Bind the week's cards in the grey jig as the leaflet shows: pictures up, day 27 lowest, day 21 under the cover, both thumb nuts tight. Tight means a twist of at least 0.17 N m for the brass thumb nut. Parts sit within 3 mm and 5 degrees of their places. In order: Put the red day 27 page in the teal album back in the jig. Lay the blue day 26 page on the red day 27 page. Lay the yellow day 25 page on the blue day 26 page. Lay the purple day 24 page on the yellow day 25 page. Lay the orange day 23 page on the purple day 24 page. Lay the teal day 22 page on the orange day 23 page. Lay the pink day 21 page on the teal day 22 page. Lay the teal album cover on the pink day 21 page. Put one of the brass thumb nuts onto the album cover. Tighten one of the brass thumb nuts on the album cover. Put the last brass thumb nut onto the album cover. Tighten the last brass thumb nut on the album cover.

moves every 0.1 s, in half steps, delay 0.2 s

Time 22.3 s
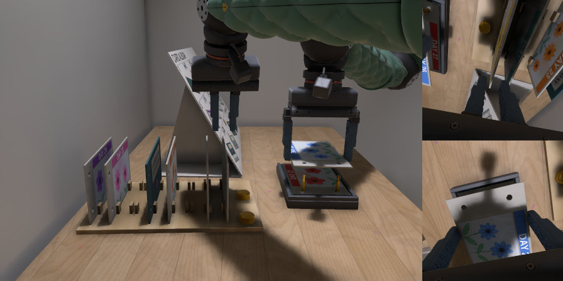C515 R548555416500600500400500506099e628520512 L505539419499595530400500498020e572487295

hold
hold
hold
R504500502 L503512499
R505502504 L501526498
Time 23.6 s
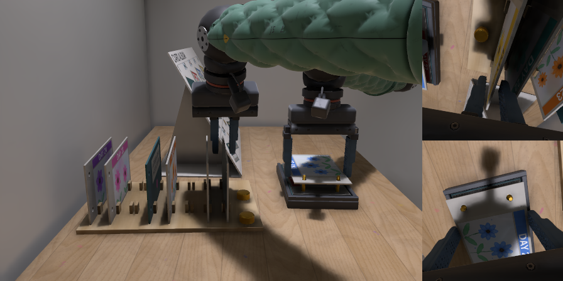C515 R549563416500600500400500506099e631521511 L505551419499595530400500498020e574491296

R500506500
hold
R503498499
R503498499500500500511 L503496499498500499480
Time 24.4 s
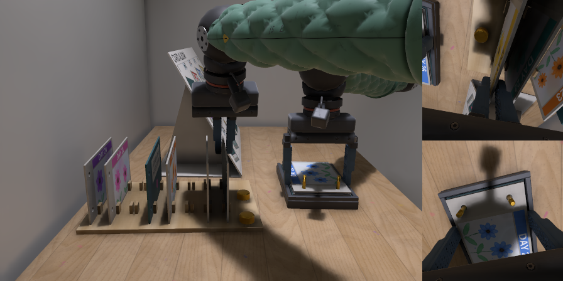C515 R549566416500600500400500506099e631521511 L505550419500596529400500498003e574491297

hold
R502494501 L502496501
R502480501 L502484501
R500464500 L502468501
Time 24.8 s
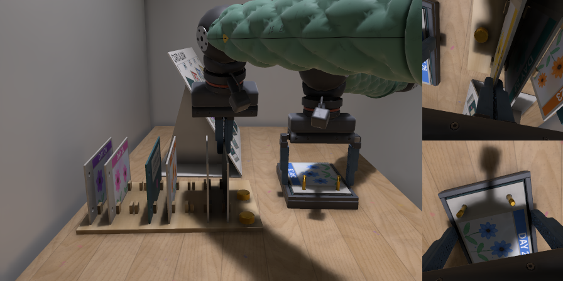C515 R549566416500600500400500506110e631521511 L505550419500596529400500498002e574491297

R498444499500500504500 L503450499
R495428496500498509500e476488505 L502438501
R482426492500496520500e473484508 L503422503
R470430489501496529500e474484509 L501408507501500498500
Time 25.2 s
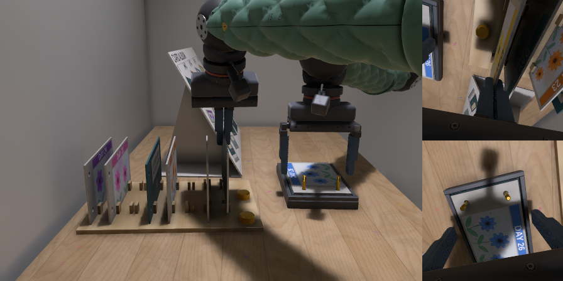C515 R548559416499600500400499506110e630521512 L505545419499596529400500498002e572489296

R468442488499494532500e479486508 L503406512501500492500
R468448488500494535500e484488511 L506412516502500486500
R467450490500494535500e485488509 L507442514501498477500
R465446489500494535500e485488509 L510472511501498468500
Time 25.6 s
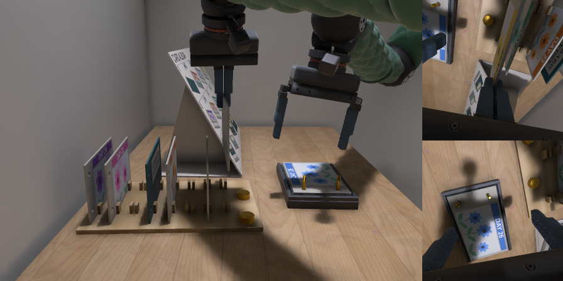C515 R542544414480598499402480503110e626517514 L505526421502595530400503498002e568483296

R466448488500494535500e485488509 L510490511502498464500
R468450488500494535500e488490508 L509494508502496466500
R469448486500494535500e488490508 L511496509502496466500
R469448486500494535500e488490508 L511494509502496466500
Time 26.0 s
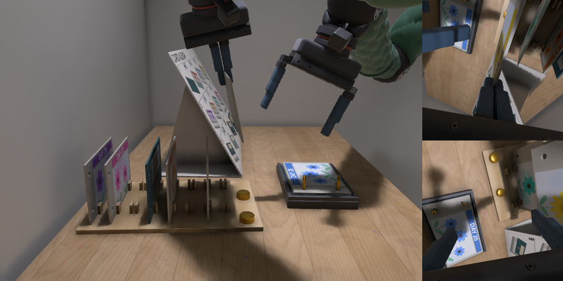C515 R535534412455589498411455499110e623515517 L506519423522592531403524496002e564481302

R471448487498496534500e489490506 L509492508503498468500
R472456488498496530500 L508494508502498470500
R470468489500496526500 L508494508502498475500
R467480490499496522500 L508494508502498479500
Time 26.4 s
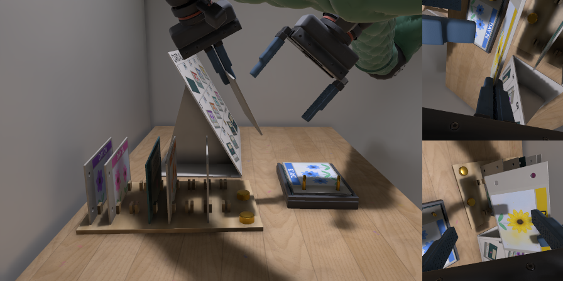C515 R527523409434575496425434496110e622513519 L508518426543584534412548494002e563483309

R470496494501498513500 L506494502500498485500
R476508496e486496496 L504494500500498489500
R488506497
L503498499501500498500
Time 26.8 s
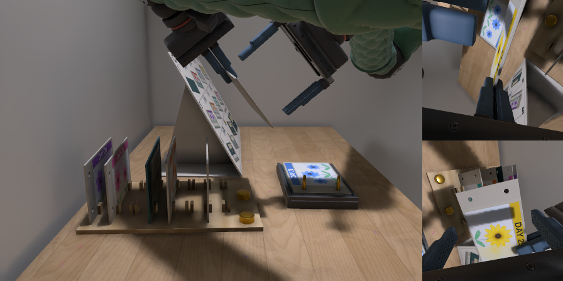C515 R520519408424564494436423494110e621513518 L509518427556575535422562494002e563484314

hold
R503498499 L503496499
hold
hold
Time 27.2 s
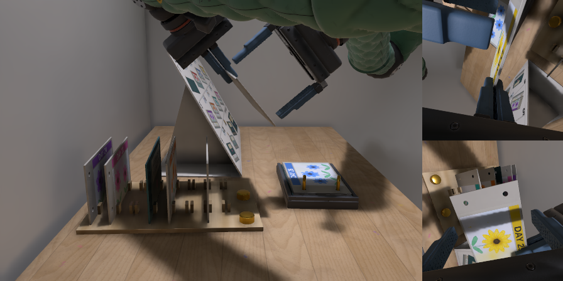C515 R518520407423564494436423494110e620512518 L509518427558573536423564494002e563484314

R494506498
R486514496502498501500
R486514496
R488510497
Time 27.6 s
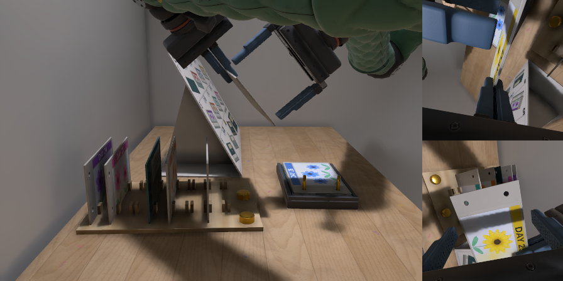C515 R518521407423564494436423494110e620512518 L509517427558573536423564494002e563484314

R494504498
hold
R503498499500500500475
hold
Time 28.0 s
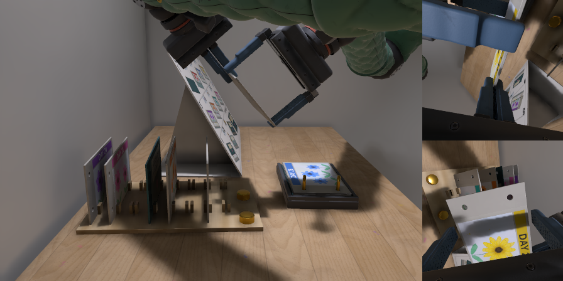C515 R515524407423564494437423493110e619513517 L509517427558573536423564494002e563484314

hold
hold
L503498499500500500518
hold
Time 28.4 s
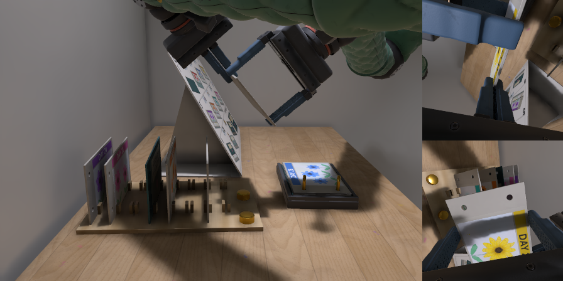C515 R515524407423564494436423493099e620513517 L509517427558573536423564494002e563484314

hold
L503496499
R503498497 L501494498
R513508499501500498500 L490488493499500502500
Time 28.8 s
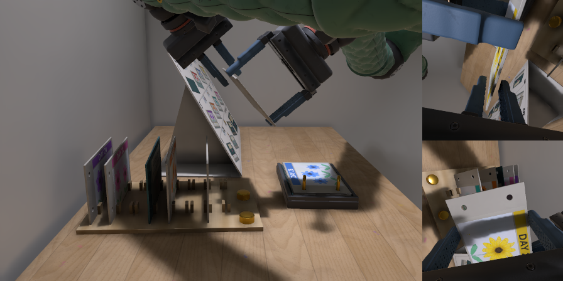C515 R515524407423564494436423493098e620513517 L509518427558573536423564494020e563484314

R523520501500502496500e506502502 L477484488500500504500
R531526505500502489500 L458492486502500512500
R536530507501504478500 L439508485502500520500
R540530509501504472500 L425522487503502529500
